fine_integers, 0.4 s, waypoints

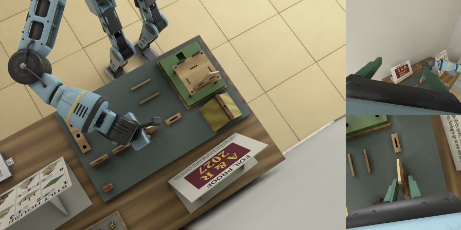R 507 -393 69, 8 34 -94, 97 -23 0, 26. L 461 44 522, 65 -75 -15, -76 -62 -19, 110. Base. Camera 725 -606 1310, -15 25 -96, 70 71 8
50683,-39264,6894,-22614,-17936,-4080,2628,46051,4429,52188,18147,-10570,17149,11000,0,0,0

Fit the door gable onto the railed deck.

50684,-39265,6893,-22618,-17931,-4085,28,46051,4433,52196,18148,-10568,17146,11000,-2,8,1
